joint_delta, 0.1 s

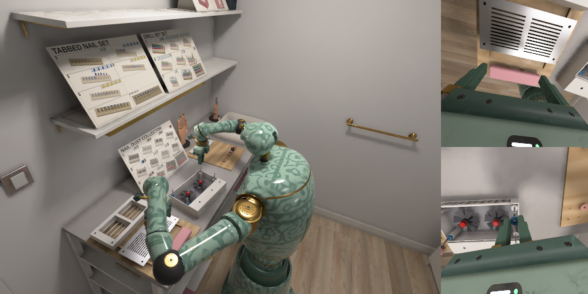R joints 102 38 -78 105 136 -126 111, 502 -159 141, 0 0 -100, 3 -100 0, 16. L joints 109 71 -83 122 140 -123 94, 434 324 154, 0 1 -100, -1 -100 -1, 110. Torso joints 220. Base. Camera -11 819 971, 32 -78 -55, -91 -42 7

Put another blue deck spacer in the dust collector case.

R496500500500495502498484
